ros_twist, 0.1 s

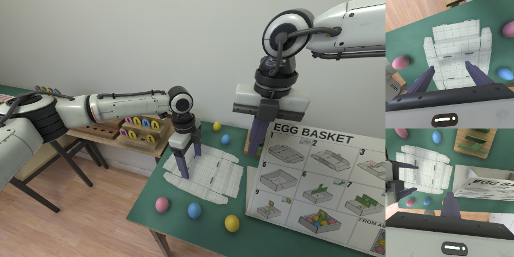R 443 -91 211, -1 -5 -100, -16 -99 5, 0. L 481 81 53, -3 -14 -99, 97 -24 0, 100. Base. Camera 154 16 505, 75 14 -65, 19 -98 0

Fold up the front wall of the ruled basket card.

right_twist: {linear: {x: 0.005, y: -0.007, z: -0.073}, angular: {x: -0.04, y: -0.09, z: -1.85}}
right_gripper: {position: 0.000}
left_twist: {linear: {x: 0.000, y: 0.000, z: 0.000}, angular: {x: 0.00, y: 0.00, z: 0.00}}
left_gripper: {position: 0.100}
cmd_vel: {linear: {x: 0.000, y: 0.000}, angular: {z: 0.00}}
